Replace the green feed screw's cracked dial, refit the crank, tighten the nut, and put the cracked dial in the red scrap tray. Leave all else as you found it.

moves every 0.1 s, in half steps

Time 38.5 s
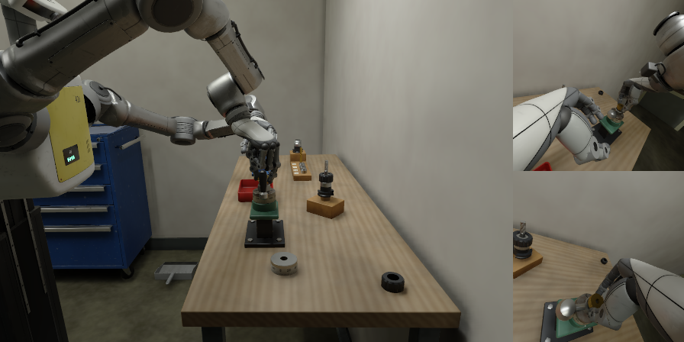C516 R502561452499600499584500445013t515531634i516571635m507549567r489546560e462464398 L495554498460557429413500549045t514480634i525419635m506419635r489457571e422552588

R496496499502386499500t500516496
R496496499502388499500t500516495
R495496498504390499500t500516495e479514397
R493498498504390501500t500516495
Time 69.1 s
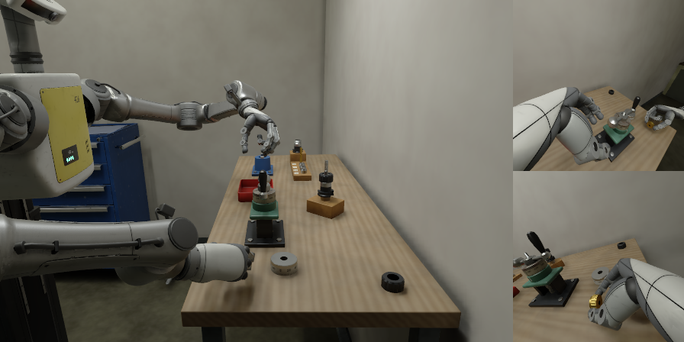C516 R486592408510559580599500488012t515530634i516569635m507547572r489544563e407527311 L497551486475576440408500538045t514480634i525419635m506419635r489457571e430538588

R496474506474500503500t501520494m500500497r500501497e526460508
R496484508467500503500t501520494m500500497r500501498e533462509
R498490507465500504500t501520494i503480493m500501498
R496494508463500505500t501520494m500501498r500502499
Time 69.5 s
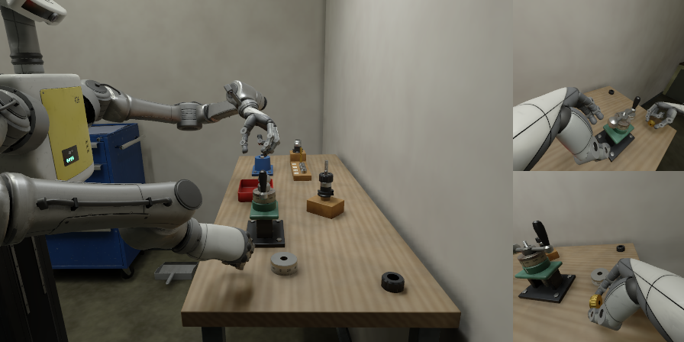C516 R486590408508577564599500488012t515530634i516569635m507548569r489545561e412519312 L497551486475576440408500538045t514480634i525419635m506419635r489457571e430538588

R495494508463500505500t501520494
R496496508463500505500t501520494
R499496509463500505500t501520494
R498496511463498505500t501520494
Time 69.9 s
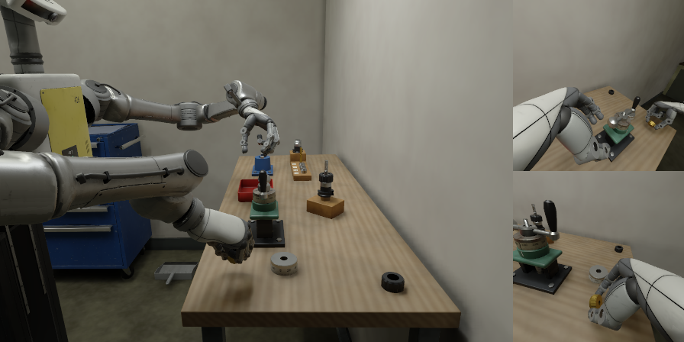C516 R485591409505591541599500487013t515530634i516569635m507548568r489547560e420519315 L497551486475576440408500538045t514480634i525419635m506419635r489457571e430538588

R497496510463498505500t501520494
R497496510463500505500t501520494
R497496510463500505500t501520494
R497496510463500505500t501520494
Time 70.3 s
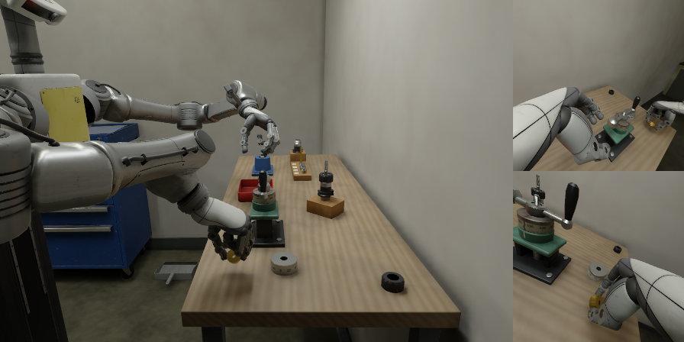C516 R485591409502598519599500488013t515530634i516569635m507548568r489547560e431521322 L497551486475576440408500538045t514480634i525419635m506419635r489457571e430538588

R498498511463500505500t500520494
R498500511463500505500t500520494e571496559
R500500511463500503500t500520494
R499498509463500503500t500520494
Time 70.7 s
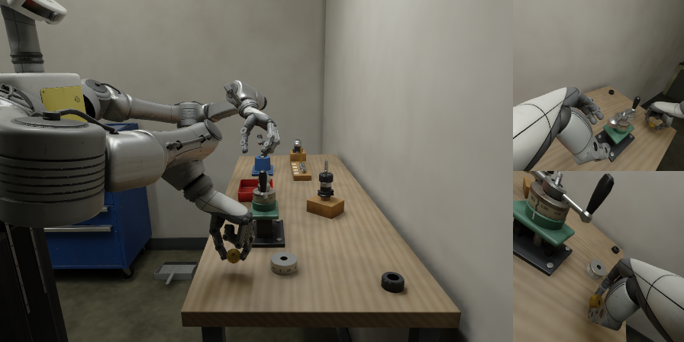C516 R485591410499599488599500488013t515530634i516569635m507548568r489547560e445520333 L497551486475576440408500538045t514480634i525419635m506419635r489457571e430538588

R497500510463500505500t500520494
R499500509463500505500t500520494
R498502511463500505500t500520494e556496573
R497502510465500504500t500520494e553482576
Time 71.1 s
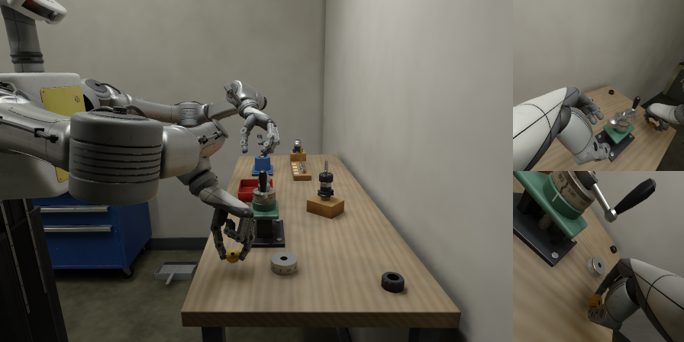C516 R484591411495593463599500488013t515530634i516569635m507548568r489547560e456521347 L497551486475576440408500538045t514480634i525419635m506419635r489457571e430538588

R499502509470500505500t500520494e546474568
R498506505478500504500t500520494e532484552
R499512503485500501500t500520494e522490537
R498518501t500520494e512498528
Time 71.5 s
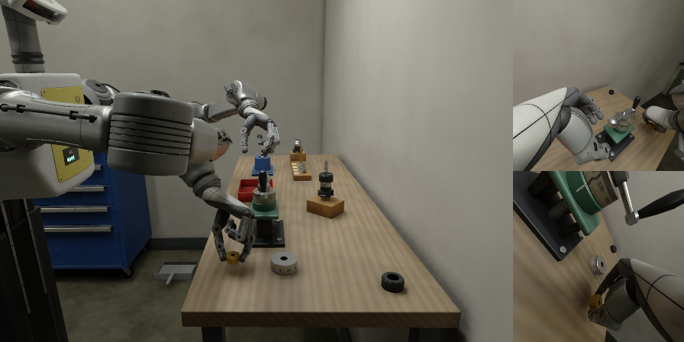C516 R484593411494586449599500488013t515530634i516569635m507548568r489547560e463517358 L497551486475576440408500538045t514480634i525419635m506419635r489457571e430538588

R498520501498500501500t500520494e508500516
R497520499t500520494e505500513
R497518499t500515496i503485496e505496513
R497512499t500505499i501495499e505492509
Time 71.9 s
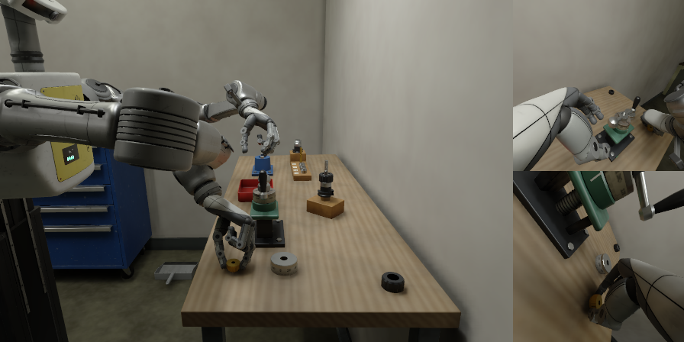C516 R484597411494586449599500488013t515530634i517570636m507548568r489547560e465516361 L497551486475576440408500538045t514480634i525419635m506419635r489457571e430538588

Rt500499500i500501500e505490507
hold
Rt500499500
R498498501i500500499
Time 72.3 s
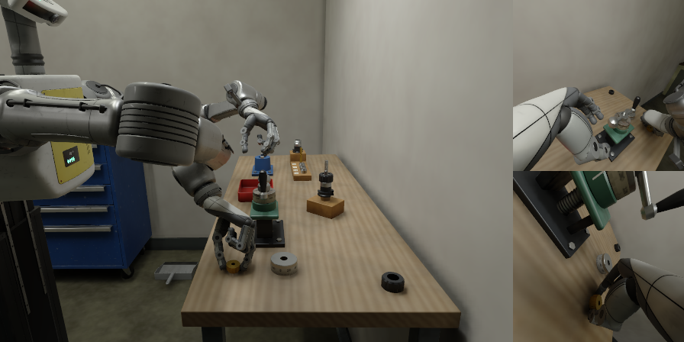C516 R484598411494586449599500488016t515528634i516571635m507548568r489547560e465515362 L497551486475576440408500538045t514480634i525419635m506419635r489457571e430539588

Rt500497500i500503500
Rt499494500i500508500m500499504r500499503
Rt499492500i500510500m500499506r500499506
Rt499495500i500507500m500500506r500499506
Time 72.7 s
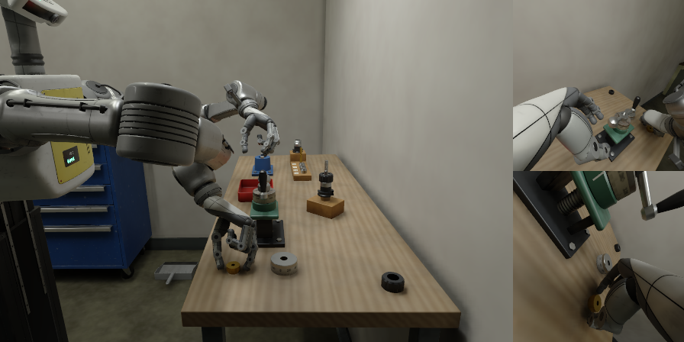C516 R484598411494586449599500488025t514522634i516578635m507547571r489546563e465515362 L497551486475576440408500538045t514480634i525419635m506419635r489457571e430539588

Ri500503500m500500507r500499506
Rm500500506r500498505
R497496499m499500505e504488505
Rr500499502e506480511
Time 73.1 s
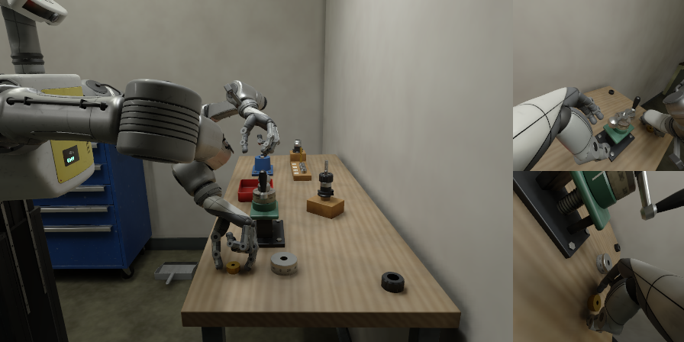C516 R484597411494586449599500488028t514520634i516581635m507547579r489544570e465514363 L497551486475576440408500538045t514480634i525419635m506419635r489457571e430538588

R498494501m500500501
R497486499e502482506
R499472498
R499462498504500499500
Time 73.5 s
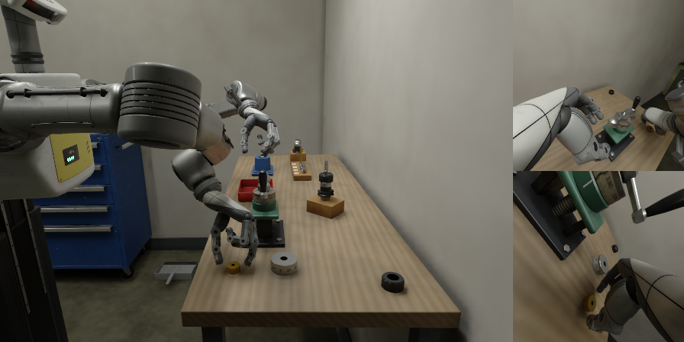C516 R484593411494586449599500488028t514520634i516581635m507547580r489543571e466509364 L497551486475576440408500538045t514480634i525419635m506419635r489457571e430538588

R497460497508500499500
R497464497516500498500
R498472494525500497500
R497476492530500495500
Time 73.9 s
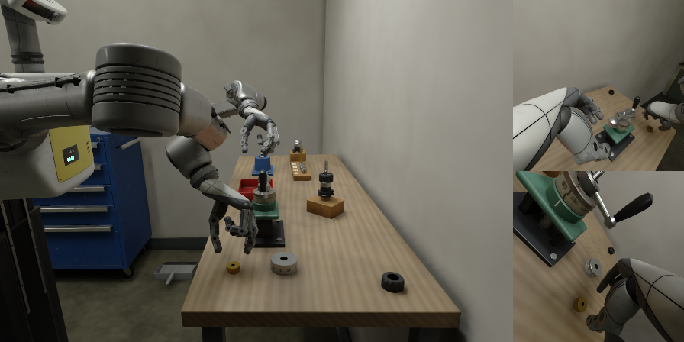C516 R484587411495592462599500488028t514520634i516581635m507547580r489543571e462503356 L497551486475576440408500538045t514480634i525419635m506419635r489457571e430538588

R497476492533500497500
R498476494533500497500e453502434
R498476494535502496500
R497478492532502495500
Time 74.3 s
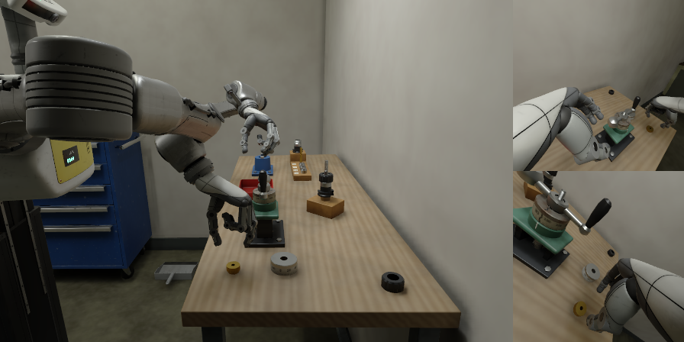C516 R484582411498599486599500488028t514520634i516581635m507547580r489543571e451502341 L497551486475576440408500538045t514480634i525419635m506419635r489457571e430539588

R498480494528500496500
R497486497520500497500
R497490499515500499500
R497494499508500499500
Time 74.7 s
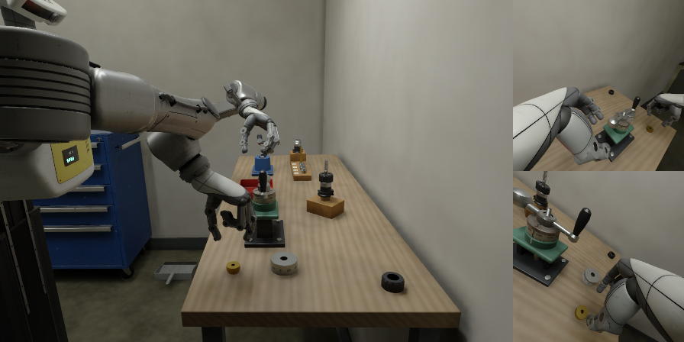C516 R484580411500600499599500488028t514520634i516581635m507547580r489543571e444501333 L497551486475576440408500538045t514480634i525419635m506419635r489457571e430539588

hold
hold
hold
R496492506500494500500t500497500i500503500 L498494490506498498500
R493484511500488500500t499494500i500506500 L499492479511494496500
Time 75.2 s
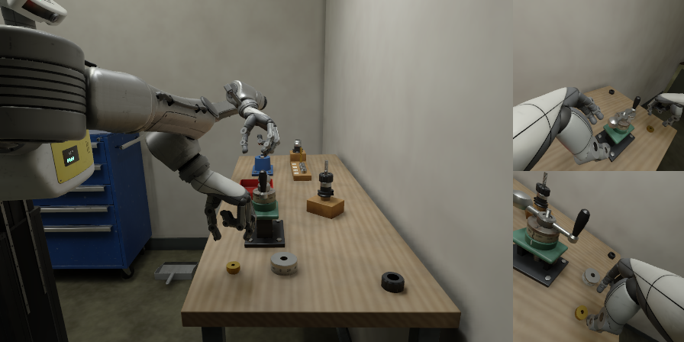C516 R484580411500600500599500488029t514520634i516582635m507547580r489543571e443500332 L497551486475576440408500538045t514480634i525419635m506419635r489457571e431537587

R491474516500480500500t499493500i500507500 L498488467517490494500
R490468521500476500500 L501484457523488492500
R489466523500474500500 L503482450526486490500
R490468521500476500500 L502482448528486490500
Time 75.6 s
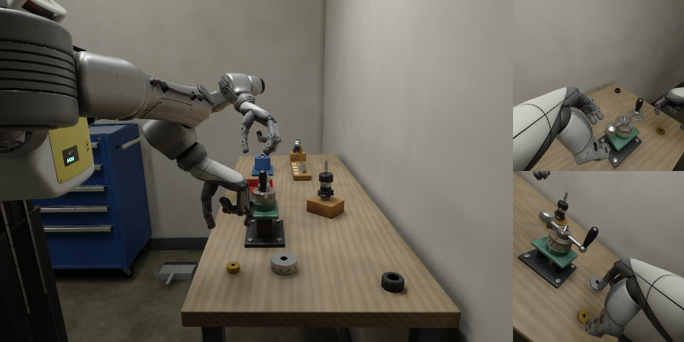C516 R483573415500600500600500506039t512513634i516589635m507547580r489543571e441497332 L498549477484586451405499530045t514480634i525419635m506419635r489457571e438527582

R491476516502482499500 L502482448531486491500
R494482513502488499500 L504482447531484491500
R496490506500494500500 L504482445531484491500
L504482445530484493500
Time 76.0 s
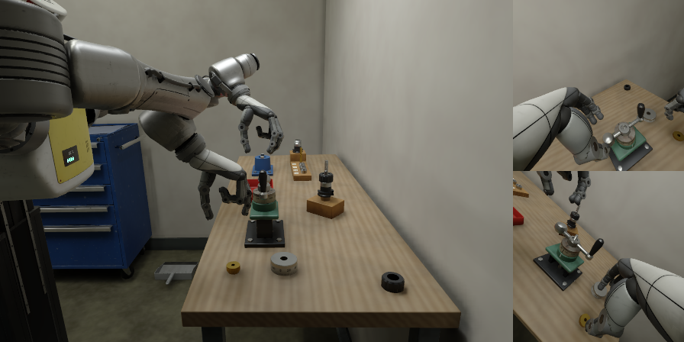C516 R482569418500600500599500516039t512513634i516589635m507547580r489543571e440495331 L500546467494595470402500519045t514480634i525419635m506419635r489457571e450513568

L504482447530484495500
L504484447530486495500
L503486450530486495500
L502490459526488497500
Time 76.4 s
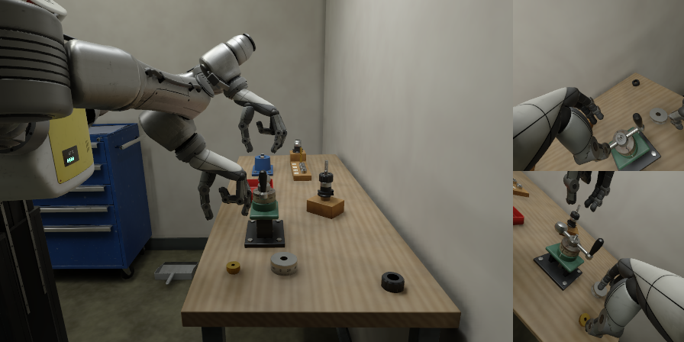C516 R482570418500600500599500516039t512513634i516589635m507547580r489543571e440495331 L501543456499600492400500507045t514480634i525419635m506419635r489457571e458501548

L500500472516492498500
L500514487508496499500
L497512499
L499504503
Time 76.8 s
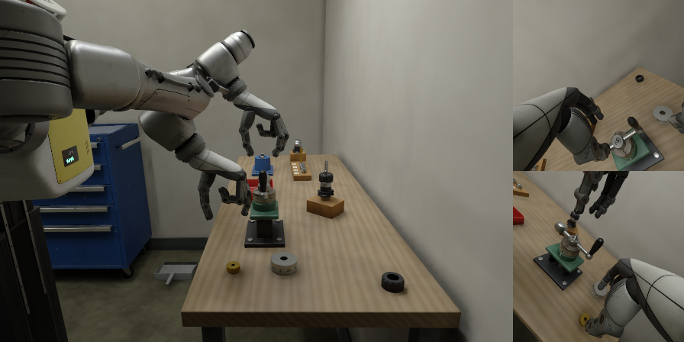C516 R482570418500600500599500516039t512513634i516589635m507547580r489543571e440495331 L502545452500600500400500503045t514480634i525419635m506419635r489457571e460499539

hold
hold
hold
hold
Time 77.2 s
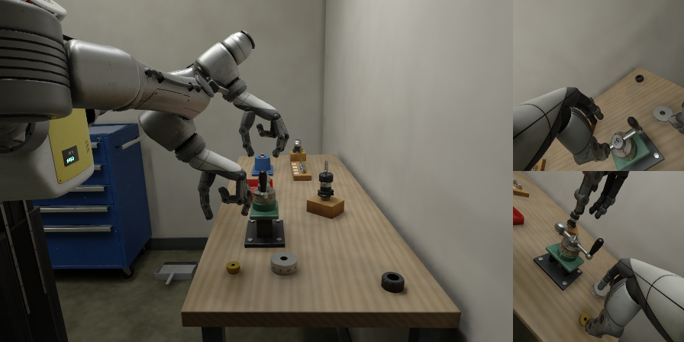C516 R481570418500600500599500516039t512513634i516589635m507547580r489543571e440495331 L502545452500600500400500503045t514480634i525419635m506419635r489457571e460499539

L497498503
L496498506
hold
hold
hold
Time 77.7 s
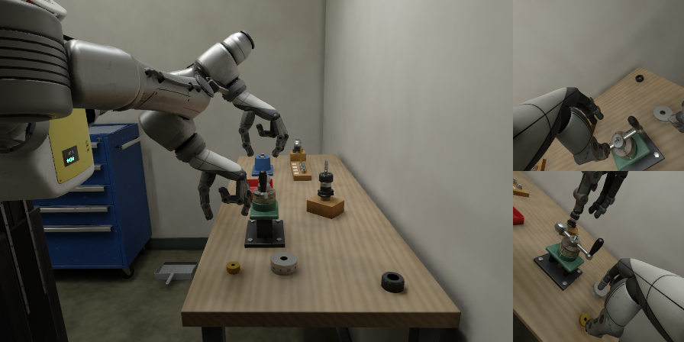C516 R481570418500600500599500516039t512513634i516589635m507547580r489543571e440495331 L502545453500600500400500503045t514480634i525419635m506419635r489457571e460499540

R499496503506500500500t500498500i500503500 L498516501t500498500i500501500m500501500
R501494502511502502500t499494500i500506500 L498538501t500491499i500504499m500504499r500500498
R502490499518504504500i500506500 L496558501t500498500i500501500m500501500r500500499
R503488501525504504500 L497568503t500502500r500500501
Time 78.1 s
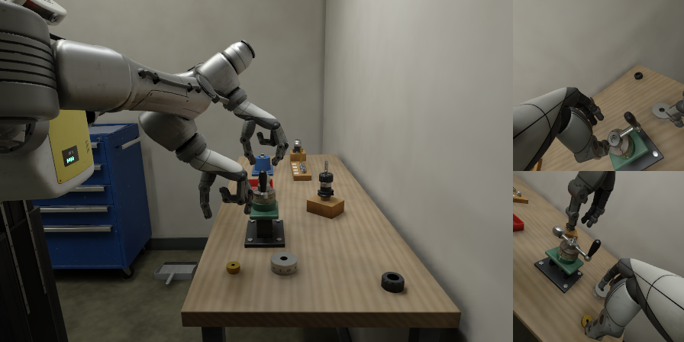C516 R482569418499600508599500514047t512508634i516594635m507547580r489543571e437495329 L502552452500600500400500503037t515474633i525421635m506421635r489457570e461503540

R501488502531504504500 L496560501t499504501r500500501
R501488502533504503500 L496548501t500500501i500501500m500502500
R503486501533506503500 L496538501t501496500i500505500m500505500
R503486501531506504500 L499530503t501495500
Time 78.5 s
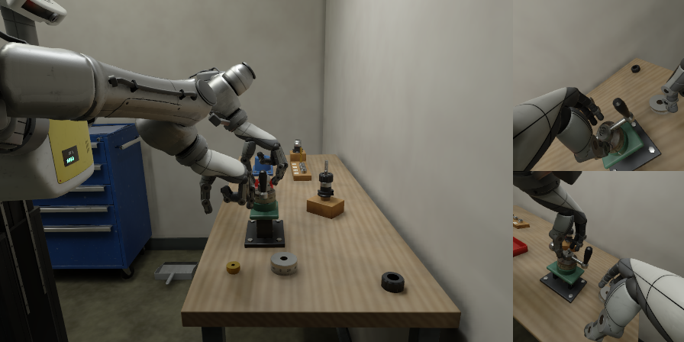C516 R483566419497596528599500512048t511507634i516595635m507547580r489543571e428496322 L502563452500600500400500503040t514477634i525421635m506422635r489457571e461509540

R503488501529506502500 L499516504t501495500i500505500m500505500
R501490502526506501500e475500484 Li500505500m500505500
R501492502520504501500 Lt501497500i500505500m500505500e500510500
R499494503513502500500 L496498501t501496500i500505500m500505500
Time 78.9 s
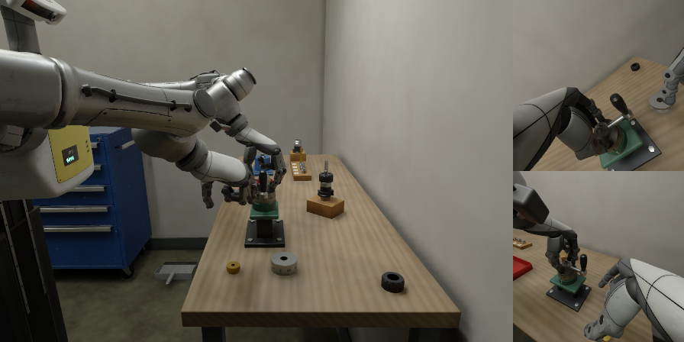C516 R483564420496589546600500507048t511507634i516595635m507547580r489543571e423496319 L502566453500600500400500503028t515472634i526428635m506428635r489457571e461511540

R499498503506500500500 Lt500499500i500501500m501500500
Lt501492498i499504499m500503498r500500499
Lt501483495i499508497m500507496r500500497
Lt502477493i499512497m499511496r500500497
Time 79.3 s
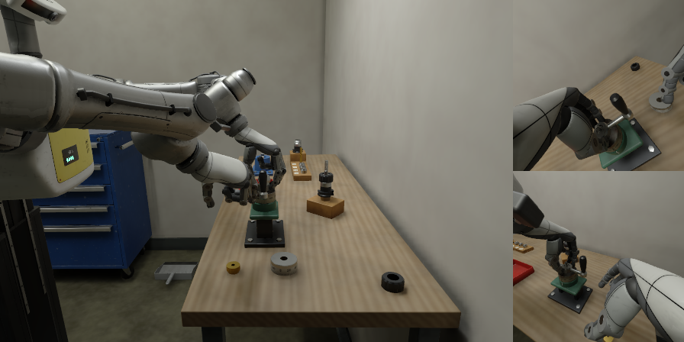C516 R484564420496586550600500507048t511507634i516595635m507547580r489543571e422497318 L502566453500600500400500503025t515471634i525429636m507430635r489456571e461511540

Lt502479493r500500497
Lt502478494i498512497r500500497
Lt502479493r500500497
L498498501t502479493r500500497
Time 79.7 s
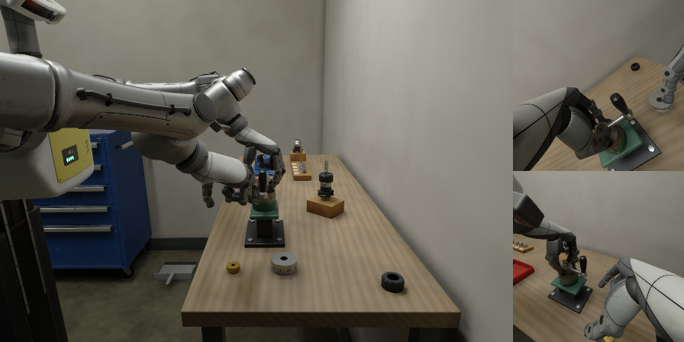C516 R484564420496587550600500507048t511507634i516595635m507547580r489543571e422497318 L502566453500600500400500503023t515470634i526429636m506432635r489456566e461511540

Lt502478493i498513496r500499497
L498498501500504500500t502477493r500499497
L498496501500506500500t502477493r500499497
L498492501500506500500t502477493r500499498
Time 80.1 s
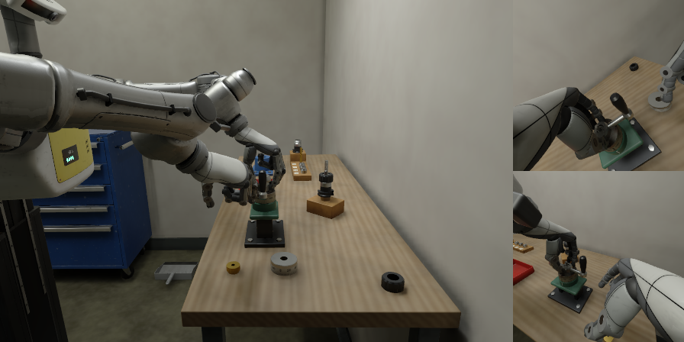C516 R484564420496587550600500507048t511507634i516595635m507547580r489543571e422497318 L502566453500600500400500506023t515469634i526429636m506432635r489455562e461511541

L498484501t502477493
L498472501t501477493r500498499
L496462501t501477493
L496450501t501477493
